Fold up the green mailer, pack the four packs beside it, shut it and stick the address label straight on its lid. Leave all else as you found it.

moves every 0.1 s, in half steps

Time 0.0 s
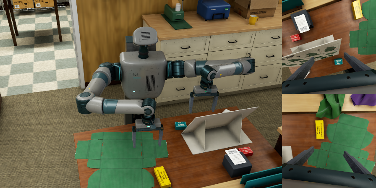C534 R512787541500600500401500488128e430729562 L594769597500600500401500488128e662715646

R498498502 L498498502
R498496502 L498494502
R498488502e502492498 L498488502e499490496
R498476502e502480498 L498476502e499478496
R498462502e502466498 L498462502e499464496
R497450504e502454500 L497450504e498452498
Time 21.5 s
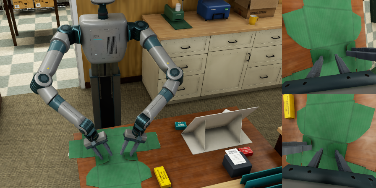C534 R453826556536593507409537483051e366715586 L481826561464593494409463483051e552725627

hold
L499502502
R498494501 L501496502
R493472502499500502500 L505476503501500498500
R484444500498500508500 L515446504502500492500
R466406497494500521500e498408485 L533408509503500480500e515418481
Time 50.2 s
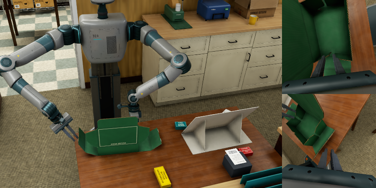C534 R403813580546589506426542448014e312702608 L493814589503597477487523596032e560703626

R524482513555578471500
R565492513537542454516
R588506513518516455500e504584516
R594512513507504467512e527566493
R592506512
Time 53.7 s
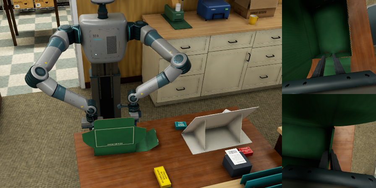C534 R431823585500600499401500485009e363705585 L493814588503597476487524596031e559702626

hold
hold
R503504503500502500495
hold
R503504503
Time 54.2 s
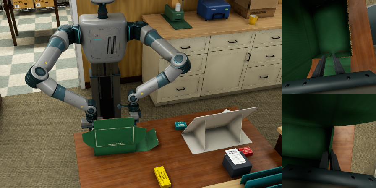C534 R431823585500600499401500485008e363705585 L493814588503597476487524596031e559702626

hold
hold
hold
L503490503
L509466505504500501500
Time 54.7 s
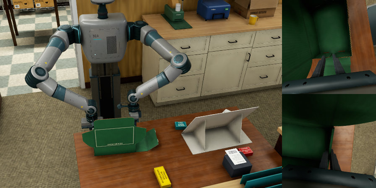C534 R431823585500600499401500485008e363705585 L493814588503597477487524596031e559702626

L536440512518498503500
R503504503500500500500 L567426520530498504504
R501504504 L604442528537498510500
L630466531533500515491
L648494527523500521500e607488601
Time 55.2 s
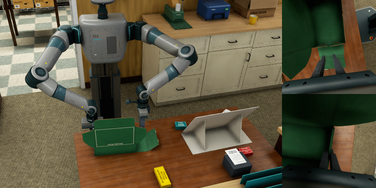C534 R431823585500600499401500485008e363705585 L508803592499600494485506599027e571691634

L651512524510500523488e606508614
L639536523501500527500e592530612
L616558523497500528485e576548603
L573584522495500528500e547564573
L530600520495500526500e520576541
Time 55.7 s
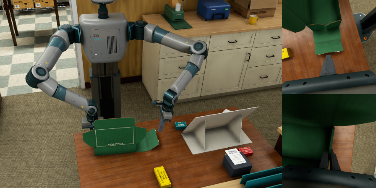C534 R431823585500600499401500485008e363705585 L535811597480598498485499599000e589697656

L500596516496500522500
L491578512496500515500
L492548508497500510500
hold
hold
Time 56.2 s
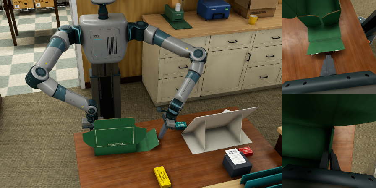C534 R431823585500600499401500485008e363705585 L535826599469595496485500599000e590708659

L498500501
hold
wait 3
L495498503
hold
hold
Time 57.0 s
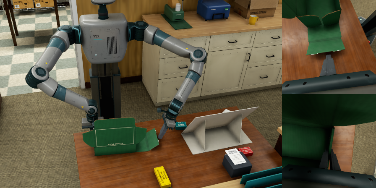C534 R431823585500600499401500485008e363705585 L534826599469595496485500599000e590709659

hold
hold
L477506494498500508500
L454512488496498514500
L433514480e473526468
L423510477499500502500
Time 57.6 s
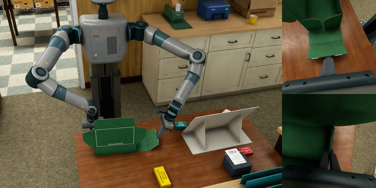C534 R431823585500600499401500485008e363705585 L529828598464593494485500599000e588712658

L423508479502500486500
L428504485504500476500
L436506491503500480500
L459494491501500490500
L474472495498500508500
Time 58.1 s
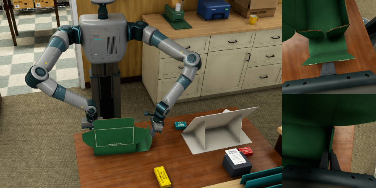C534 R431823585500600499401500485008e363705585 L517829594474596496485500599000e579709645

L469458498496500522500
L459450497496500532500
L447446496494500536500
L436450493494500538500e516520527
L434458493495500536500
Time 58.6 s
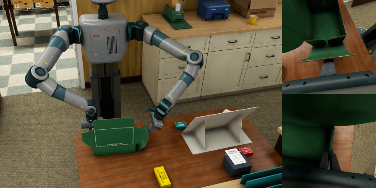C534 R431823585500600499401499486008e362705585 L510820593457590494484499599000e584710651

L436470491494500529500
L440478492496500524500
L454488494
hold
L510504503506490502500
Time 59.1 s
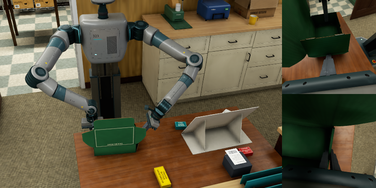C534 R431823585500600499401500485008e363705585 L499816592444583492485499599000e583714652

L543512509516476496500
L570520517533450492500e512482509
L579520521548424492500e513466506
L579504523558404491500
L572484526562394492500
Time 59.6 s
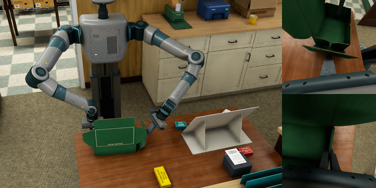C534 R431823585500600499401500485008e363705585 L512820594450586492449479584000e586710654

L564464525563388496500e523450521
L557456526562386502514e527462532
L537460523560388514500e527478538
L513466514557394526520
L468482504542426542500
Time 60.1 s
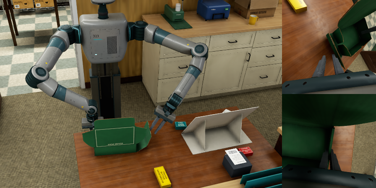C534 R431823585500600499401500485008e363705585 L522812599452587492412452508030e592702661

L431494494523460554516
L409506490503486549500
L406512487497496532512
L408506488496500515500e471540467
L412498489498500506506e469510452
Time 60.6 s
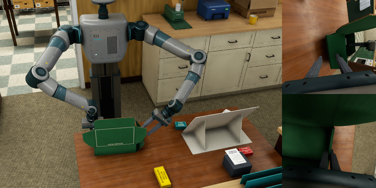C534 R431823585500600499401500485008e363705585 L508813597431572490429431488058e590716663

L418492490
L426492490499500496500
L436498493501502488500
L448504494503502480488
L462510496504502470500
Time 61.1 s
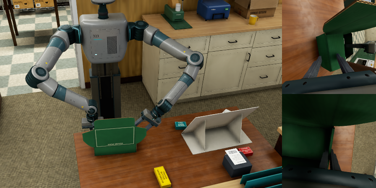C534 R431823585500600499401500485008e363705585 L493812595433573490428432489064e584711651

L472514497507500460495e423408392
L482516499506500454500e406404388
L489518501507500450504e401422399
L496518501507500450500e403444414
L499520502507500450500e413472431
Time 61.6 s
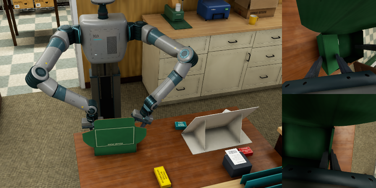C534 R431823585500600499401500485008e363705585 L488816594458591494410458486058e567694631

L504524501507500450500e422500444
L506530500505500450496e430530454
L508534500506500454500e441548465
L510536501504500462492e453550475
L518526503503500472500e469542485
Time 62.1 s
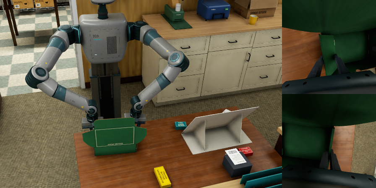C534 R431823585500600499401500485008e363705585 L489822594490599499402490485046e554698621

L523514506501500480492e485528494
L523500506502500486500e501516502
L517492505500500492469e509514506
Le509510506
L503494503501500498500
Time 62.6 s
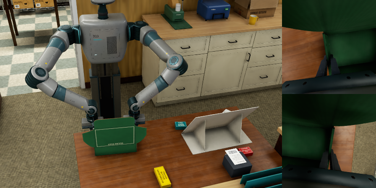C534 R432823585501600500401501485008e363705585 L493823595500600500401500485012e553702622

L499494502
L499496502500500500494
L499500502500500500495e501512502
L498506501499500502495e505520505
L498506501499500502495e508524508
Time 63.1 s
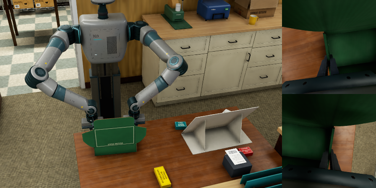C534 R431823585501600499401501485008e363705585 L493823595501600500401501485009e554703622

Le505516505
L498500501500500500500
hold
hold
hold
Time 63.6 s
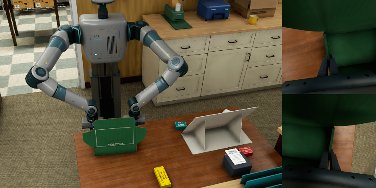C534 R431823585500600499401500485008e363705585 L493824595500600500401500485008e554705623

hold
hold
R492502500498492501500e491514504 L508498502496508499500
R486502498492480500500e478520506 L516498500492520498500e517510513
R481500493483462502500e476514506 L521496497483540493500e528514520
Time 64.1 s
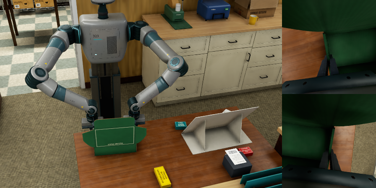C534 R431823585500600499401500483008e362706585 L493824594500600499401500487008e555705623

R478498488474442503517e480506505 L526494495475558491518e530510520
R476498483467430506500e475514508 L529492491469570485500e528510520
R486492482462426509514e484512504 L520490489466574480515e520514518
R484488481458428516500e490520506 L520488487464572474500e510514509
R495484482456430519514e503520503 L510482484465570470514e506522508
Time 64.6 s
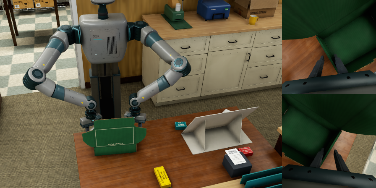C534 R429822582502598478418489444042e358708586 L496822592504598478405511530042e560708627

R495482482454432525500e509530505 L512482485464566463500e496524501
R504478485455434527513e518534503 L502478486465564460514e491538504
R504476486454438533500e526544505 L501478488467560454500e483548502
R513474491455442538512e541546503 L490476489468558450511e474554497
R516480494461444543500e553546502 L486480490477558446500e463550490
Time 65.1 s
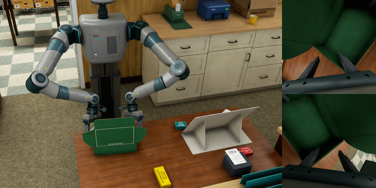C534 R430818579501586450456455422082e361716587 L496818589514587452434544561083e558715627

R523484498471446548509e565534499 L479486492487556447509e447530475
R519494499488454546500e562512494 L481494493502546455500
R517500498502466538500e555488490 L485500494513532466500
R508514500514482525500 L495514497520518480500
R502524501519492513500 L500524500521508491500
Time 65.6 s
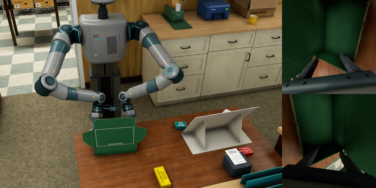C534 R434817579495581442495442419091e373718586 L492817587522582447470558576092e549716622

R498534501519498507500 L501536504519502499500
R497544503519500505503 L500546506520500501503
R496544501 L503546505
L503544503518500503497
R494542498516500500497
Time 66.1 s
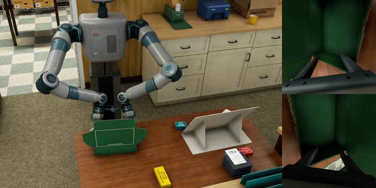C534 R435818579492583445497444417097e374718586 L492818588523583449472556578097e547716621

R494540498
hold
hold
hold
hold
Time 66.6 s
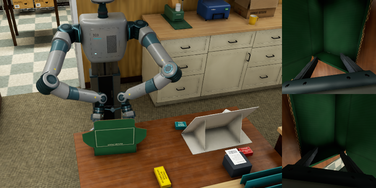C534 R435818579493582444496443418096e374719586 L492818588524582449472556578097e547717621

hold
hold
hold
hold
R494542498521500499500 L505546503521500506500
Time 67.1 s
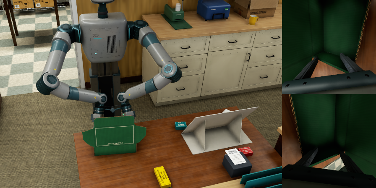C534 R435819579493582444497444417096e374719586 L492818588524583449472556578096e547717621

R492546500523500500500 L505550503523500506500
hold
hold
hold
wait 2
R497526497515500500500 L501530502514500504500
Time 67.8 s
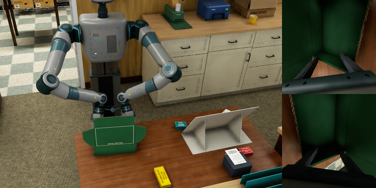C534 R435819579493583444497444417097e374719586 L492818588524583449472556578096e547717621

R501506496507500498500 L498510499507500504500
R509482498505498497500e500478494 L492486498503502503500e503480497
R515458500507496496500e494458490 L484460498507504506500e508460494
R518430503519490493500e469422485 L482432499517510513500e528422497
R516412510530484487500 L480412505528516520500
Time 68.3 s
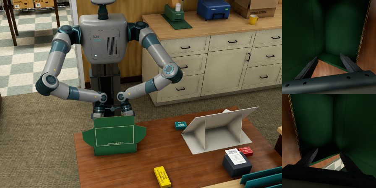C534 R437814578495584445498445416094e374714585 L490814586521584450472554579094e548713620

R513416512535482487500 L485418508532518521500
R510434509532482488493 L486436505528518520493
R507462504522488494500 L491462504
R504482501
L498496501503502503500
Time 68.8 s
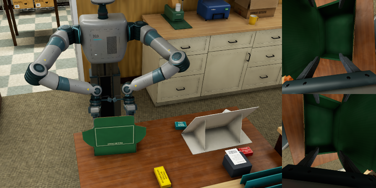C534 R438801579505593462504462407087e363699584 L488802587507592463476538589087e556697623

R501500502500500500497 L501500502502500501497
hold
hold
L499500502
hold
hold
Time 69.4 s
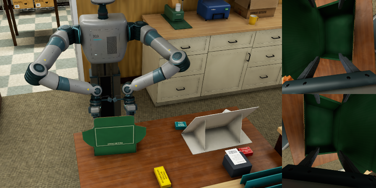C534 R439801579505593463504462407084e363699584 L488802587506593463476537590084e557697623

hold
hold
R497500503 L501502504
hold
hold
R499500502
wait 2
R474498497503514497500 L525502513501490502500
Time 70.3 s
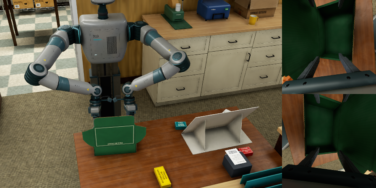C534 R438802579505593463504462407084e363699584 L488802587506593463476537590084e557697623

R444496491508530494500 L552506529505476505500
R401494484513552491500e407496523 L591510547508458510500e574508555
R371494478515566490500e381492534 L616514562511446513500e596508575
R350492474518578488500e365488547 L637516574513436514500e611510596
R339492473520584487500e358490559 L646518581513432514503e612510609
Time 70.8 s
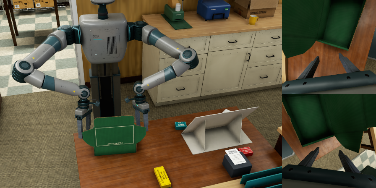C534 R416801575498596471464473411084e344699589 L509805598509596472445528578084e572699635

R336492472521588485500e360488568 L650518582515430514500e608506620
R336492472521588485500 L650518582514430516505e602500629
R336492470521588485500 L650520582514430516500e594498635
R340490471520588487500 L650518582515430514507e583494636
R344490472520584487500 L648518581515430514500e571492635
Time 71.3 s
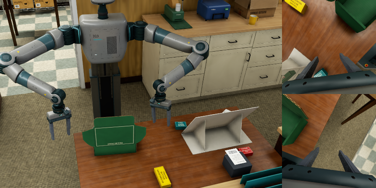C534 R382799568496599489415491448084e316696605 L540809614509599487411514543091e593699662

R353490475520580489500 L646518581515430514500
R379494480517566490500 L642518580515432514500
R409494484512550493500 L634516573513436514504
R446496492507530496500 L610512561511446511500
R474498497502514499500 L583510545508460508500
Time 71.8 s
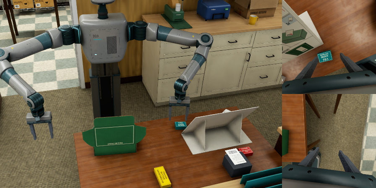C534 R361798564500600500401500485084e303696616 L567812629501600499400501500095e603698690

L549504528505476505500
L523502514502490501503
hold
R499498502
L498498501500500500500
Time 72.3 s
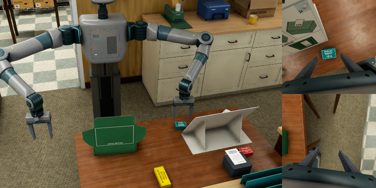C534 R361798564500600500401500486084e303696617 L572813632500600500400500493098e604698695

hold
L499498502
hold
hold
L499520502
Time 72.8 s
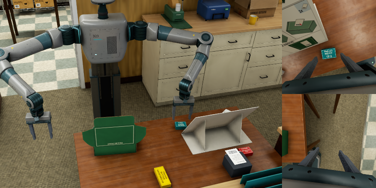C534 R361798564500600500401500486084e303696616 L572813632500600500400500492098e604698695

L501542502e493510471
L501562502e491518464
L502566501
L499562502
L501552502
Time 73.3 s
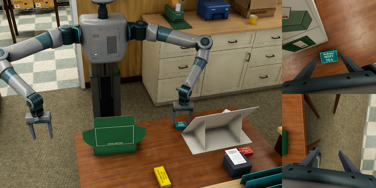C534 R361798564500600500401500486084e303695616 L572825632500600501400500492098e603702689

L499532502
hold
hold
L499500502498500499493
hold
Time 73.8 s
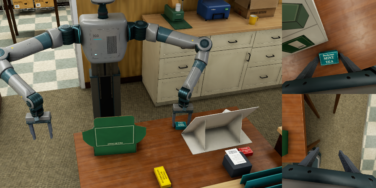C534 R361798564500600500401500486084e303695616 L572828632500600500400500492091e602704688

L499498502
hold
hold
L500498500500500500494
hold
hold
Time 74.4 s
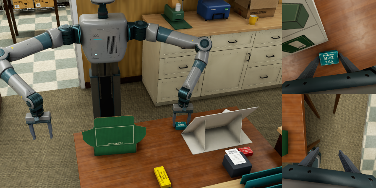C534 R361798564500600500401500486084e303695616 L572828632500600500400500492085e602704688

L499498502
L499498502500500500460
L499498502500500500460
L499498502500500500490
L499498502500500500490
L499498502500500500490
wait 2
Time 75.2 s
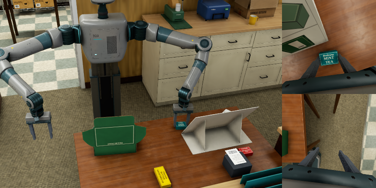C534 R361798564500600500401500486084e303695616 L572828632500600500400500492073e602704688

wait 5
L498496501
hold
hold
hold
L499474502
L499448502
L500408500
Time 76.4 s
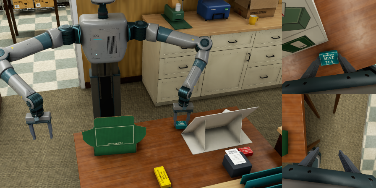C534 R361798564500600500401500486084e303695616 L572825632500600500400500492073e603703689

L492386500
L461386492e504460507
L423408479
L385444467502498499500
L364472457
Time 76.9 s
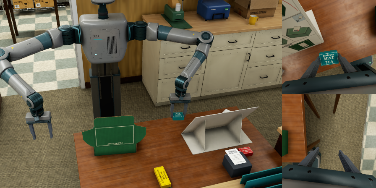C534 R361798564500600500401500486084e303696617 L562805629500600500400500492073e604696690

L352490456500496500500e458510371
L348498457e449512366
L348498457
L348498457499498502500
L348500457
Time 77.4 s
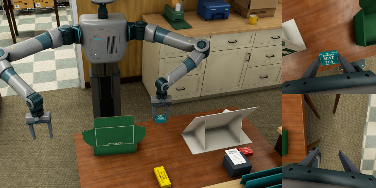C534 R361798564500600500401500486084e303695616 L532804619501600500400501490073e593699663

L348500457499496502500e411522370
L348500455
L350498457
L350498458500498500500
L350498458e379520395
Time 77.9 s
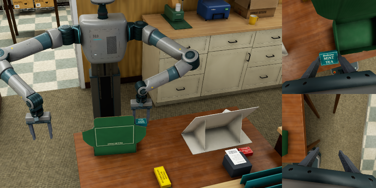C534 R361798564500600500401500486084e303695617 L500805609501600501401501488073e573704637

L350498456499498502500e373520404
L350498458499498502500e372516414
L356498459499496502500
L367498462
L392498469
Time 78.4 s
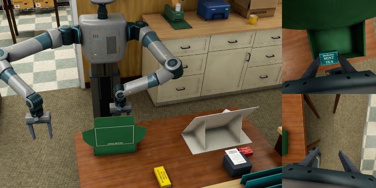C534 R361798564500600500401500486084e303695617 L470805599501600501401501486073e547708619

L419498476
L454498488
hold
L496498501
hold
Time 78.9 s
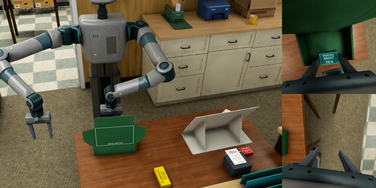C534 R361798564500600500401500486084e303695617 L459805596500600501401500486073e537709615

L501498502
hold
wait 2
L503498503
hold
hold
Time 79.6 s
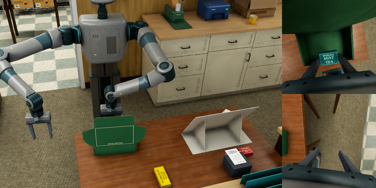C534 R361798564500600500401500486084e303695617 L459805596500600501401500486073e537710615

hold
hold
L503522503
L503546503
L503574503e486544505
L501584502
